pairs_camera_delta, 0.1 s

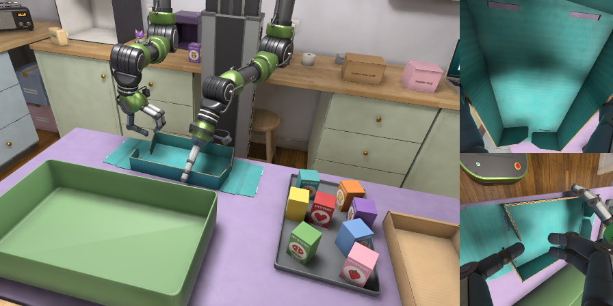R -243 -62 944, 45 81 39, 85 -25 -46, 33, tips 0 -26 130, 12 24 130, -12 25 130. L -105 27 929, -25 76 60, -27 54 -80, 126, tips 0 103 126, 12 -101 129, -12 -103 128. Base. Camera 577, 6 -82 -57

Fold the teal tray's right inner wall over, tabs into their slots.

R: position x=-62 y=+7 z=+2 rotation rx=+2.0 ry=-3.9 rz=+5.8 grip=-1 thumb thumb_x=+0 thumb_y=+0 thumb_z=+0 index index_x=+0 index_y=+0 index_z=+0 middle middle_x=+0 middle_y=+0 middle_z=+0 | L: position x=+0 y=-3 z=-2 rotation rx=-0.4 ry=-0.3 rz=+0.5 thumb thumb_x=+0 thumb_y=-3 thumb_z=+3 index index_x=+0 index_y=+6 index_z=+4 middle middle_x=+0 middle_y=-1 middle_z=-1
